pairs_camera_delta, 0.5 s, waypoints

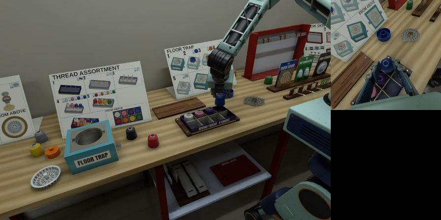R 257 -73 889, 26 32 91, 94 11 -31, 39. Base. Camera 1339, -8 -85 -52

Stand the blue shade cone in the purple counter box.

position x=+3 y=+13 z=+6 rotation rx=-0.1 ry=+0.2 rz=+0.0 grip=-9 | base forward=-1 left=+0 turn_left=+0.0
